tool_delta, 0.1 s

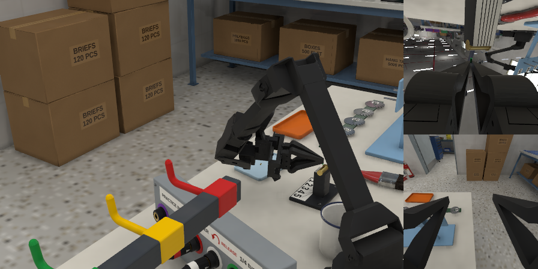R 753 314 1454, -73 31 61, 61 -8 79, 66. L 238 512 972, 98 3 -21, 21 1 98, 2. Camera 610, -1 42 91, 100 3 0

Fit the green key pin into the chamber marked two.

R500500500500500500500 L502504501500500500498
